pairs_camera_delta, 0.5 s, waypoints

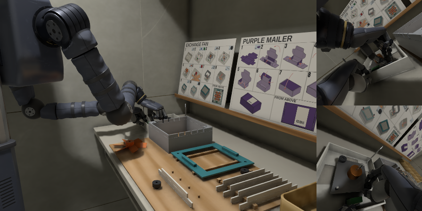R 1 89 1204, 16 97 20, 97 -12 -20, 19, tips 16 30 124, 24 63 126, 6 65 126, -9 40 62, -21 39 56. L -80 98 1250, 44 77 46, -68 62 -39, 0, tips 13 -52 119, 16 -62 124, 7 -45 63, -10 -43 56, -22 -42 51. Base. Camera 1189, -3 -98 -22

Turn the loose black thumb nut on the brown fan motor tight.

R: position x=+2 y=+1 z=-1 rotation rx=-1.3 ry=-41.1 rz=-9.5 grip=+7 thumb thumb_x=+0 thumb_y=-3 thumb_z=+0 index index_x=+0 index_y=+4 index_z=+0 middle middle_x=+0 middle_y=+3 middle_z=+0 ring ring_x=+0 ring_y=+0 ring_z=+2 little little_x=+0 little_y=+0 little_z=+1 | L: position x=-2 y=+9 z=+3 rotation rx=-0.3 ry=-0.4 rz=+0.7 thumb thumb_x=+12 thumb_y=-27 thumb_z=-19 index index_x=+15 index_y=+54 index_z=-42 ring ring_x=+0 ring_y=+0 ring_z=+0 little little_x=+0 little_y=+0 little_z=+0 | base forward=+0 left=+0 turn_left=+0.0
